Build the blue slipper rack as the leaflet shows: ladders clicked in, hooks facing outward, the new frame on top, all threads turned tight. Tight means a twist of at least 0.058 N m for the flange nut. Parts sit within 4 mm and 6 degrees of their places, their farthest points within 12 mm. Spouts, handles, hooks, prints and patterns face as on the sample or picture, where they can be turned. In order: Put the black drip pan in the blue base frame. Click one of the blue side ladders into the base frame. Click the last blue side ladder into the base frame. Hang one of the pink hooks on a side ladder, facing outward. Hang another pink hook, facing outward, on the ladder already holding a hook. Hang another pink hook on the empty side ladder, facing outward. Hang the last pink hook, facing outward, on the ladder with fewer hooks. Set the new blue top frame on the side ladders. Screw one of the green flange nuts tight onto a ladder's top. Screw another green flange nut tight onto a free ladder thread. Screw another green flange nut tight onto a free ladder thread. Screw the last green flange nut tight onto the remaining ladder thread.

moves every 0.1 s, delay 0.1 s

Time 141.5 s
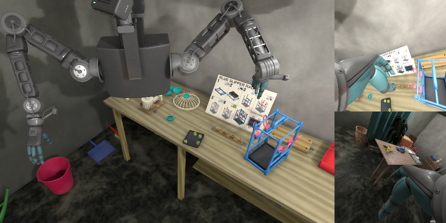C539 R346690420500600500505500400096t515488623i521606624m504606625r487607622e329570496 L599654472501600500474500404027t515474624i524432626m506433625r490460566e571572528

L467499510
L477499508
L486500505
L494500502
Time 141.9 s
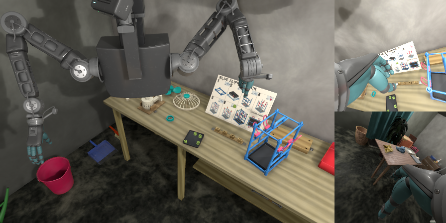C539 R346690420500600500505500400096t515488623i521606624m504606625r487607622e329570496 L586653475501600500474501403027t515474624i524432626m506433625r490460566e567570532

hold
L500500500
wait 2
R501503502500498500500
R503507505500496500500
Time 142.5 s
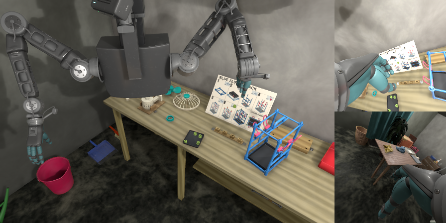C539 R346690420500600500506500400096t515488623i521606624m504606625r487607622e328571497 L585653475500600500474501403027t515474624i524432626m506433625r490460566e567570532

R505512509500494500500
R508516512500491500500
R510519515500487500500
R511521517500484500500
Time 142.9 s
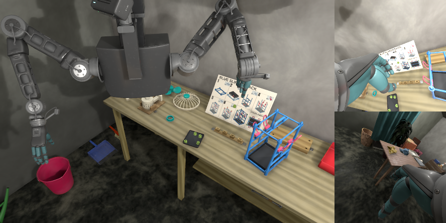C539 R349696425500600500517500401096t515488623i521606624m504606625r487607622e324577500 L585653475500600500474501403027t515474624i524432626m506433625r490460566e567571532

R512521518500483500500
R513520517500482500500
R513518516501482500500
R513517516501482500500
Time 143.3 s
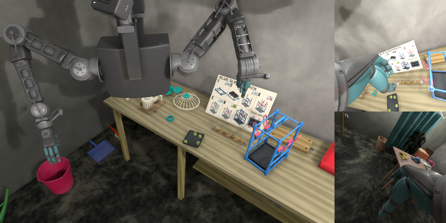C539 R354705432500600499542500409096t515488623i521606624m504606625r487607622e321586503 L585653475500600500474500403027t515474624i524432626m506433625r490460566e567571532

R514516516500482500500
R514516515500482500500
R513515514501482500500
R513515514501483500500
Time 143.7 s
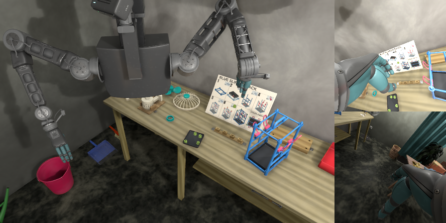C539 R359712439500600500565500424096t515488623i521606624m504606625r487607622e318591502 L585653475500600501474501403027t515474624i524432626m506433625r490460566e567570532

R513515514500483500500
R514515514500482500500
R514514514500482499500
R514514514500482499500
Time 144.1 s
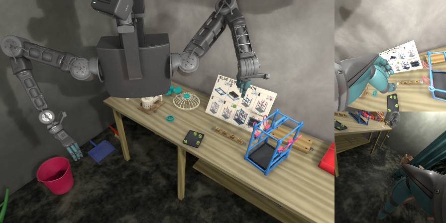C539 R365718446500600500583500444096t515488623i521606624m504606625r487607622e315597497 L585653475500600501474501403027t515474624i524432626m506433625r490460566e567570532

R514515514500482500500
R515516514500482500500
R515517515500482500500
R516518515500482500500
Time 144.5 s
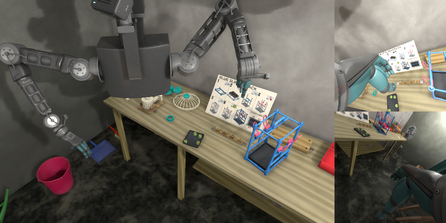C539 R371725452500600499595499469096t515488623i521606624m504606625r487607622e313603489 L585653475500600501474501403027t515474624i524432626m506433625r490460566e567570532

R517518515501483500500e495520482
R517519516501483500500
R516519516500485500500
R515517514500487500500
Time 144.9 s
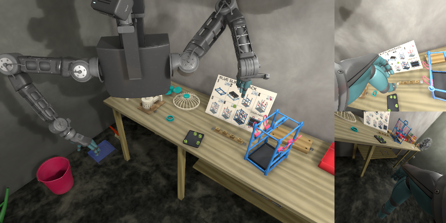C539 R378733459500600500600500494096t515488623i521606624m504606625r487607622e311612482 L585653475500600501474501403027t515474624i524432626m506433625r490460566e567571532

R512513510500490500500
R508509507500494500500
hold
R501501501
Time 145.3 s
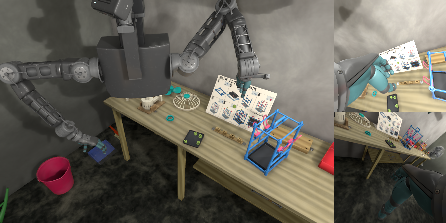C539 R382739464500600500600500507096t515488623i521606624m504606625r487607622e311618480 L585653475500600501474501403027t515474624i524432626m506433625r490460566e567571532

hold
hold
hold
B500501502
B500501506
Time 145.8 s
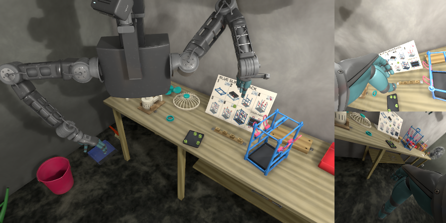C539 R382739464500600500600500507096t515488623i521606624m504606625r487607622e311618480 L585653475500600501474501403027t515474624i524432626m506433625r490460566e567571532

B500500510
B500500514
B500500518
B500500522
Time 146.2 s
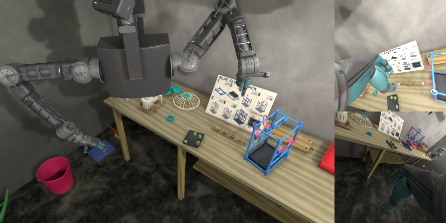C539 R383739461500600500599500510096t515488623i521606624m504606625r487607622e312618474 L586654480500600500477500403027t515474624i524432626m506433625r490460566e565571536

B500500527
B499500531
B499501534
B500501538
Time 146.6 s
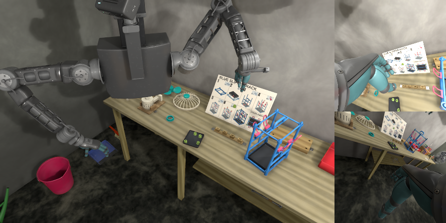C539 R387739456500600500598500519096t515488623i521606624m504606625r487607622e315618461 L587654491500600500486500401027t515474624i524432626m506433625r490460566e562571547

B500501542
B499501545
B499501549
B499501553
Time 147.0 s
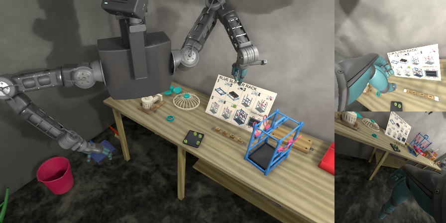C539 R393739448500600500595500531096t515488623i521606624m504606625r487607622e322618443 L587653509500600500499500400027t515474624i524432626m506433625r490460566e554571561

B499501556
B499502558
B499502561
B499503565
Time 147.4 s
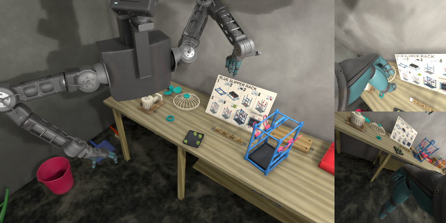C539 R403739438500600500588500547096t515488623i521606624m504606625r487607622e334618421 L584653532500600500516500401027t515474624i524432626m506433625r490460566e542571578

B499503568
B498503570
B499503572
B500504575
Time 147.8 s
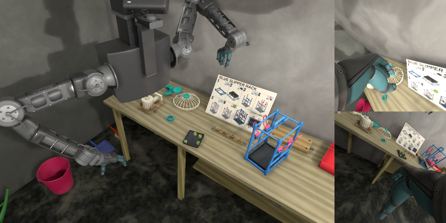C539 R418739430500600500577500564096t515488623i521606624m504606625r487607622e354618399 L575654559500600500536500407027t515474624i524432626m506433625r490460566e524571596

B499504577
B499505579
B500505580
B500505582
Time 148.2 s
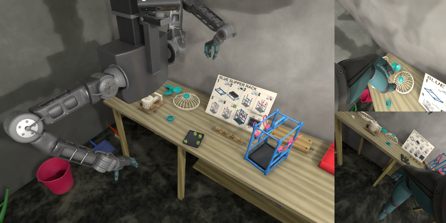C539 R436739425500600500559500580096t515488623i521606624m504606625r487607622e382618379 L559654587500600500557500418027t515474624i524432626m506433625r490460566e501571611

B500505584
B501506585
B501506585
B501506586
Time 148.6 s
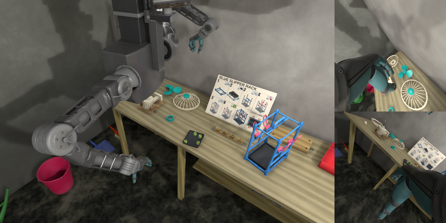C539 R458739424500600500537500593096t515488623i521606624m504606625r487607622e417618366 L535654612500600500576500435027t515474624i524432626m506433625r490460566e473571620

B502505587
B503505587
B503506587
B503506588
